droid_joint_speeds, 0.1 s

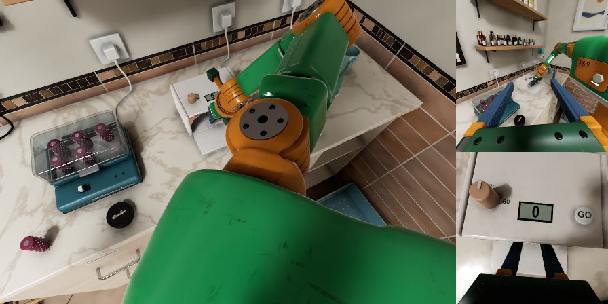R joints 71 101 -124 110 -153 34 97, 244 -456 838, 32 -31 -90, -71 -71 -1, 33. L joints 40 39 -12 86 131 -93 125, 349 81 1152, -16 -98 -7, -98 15 13, 80. Torso joints 849. Camera 75 -64 1399, 16 -45 -88, -94 -33 0

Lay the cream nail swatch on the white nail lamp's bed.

[-0.01, -0.32, -0.27, -0.35, -0.29, -0.22, 0.47, 0.71, 0.00, 0.00, 0.00, 0.00, 0.00, 0.00, 0.00, 0.00, 0.000]
